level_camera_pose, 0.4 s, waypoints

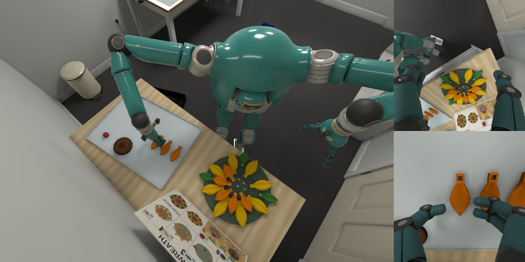R -270 894 368, 0 100 1, 87 0 -50, 45, tips 0 -32 130, 12 31 130, -12 31 131. L 408 652 240, 1 100 0, 24 0 -97, 126, tips 0 75 145, 12 -74 147, -12 -74 147. Base. Camera 1711, -4 90 43, 100 5 0
R433724342500600501587500450045t500500500i500500500m500500500 L602663310501600500524500403126t500500500i500500500m500500500 B500500500

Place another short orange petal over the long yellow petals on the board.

R433732342500600501584500446046
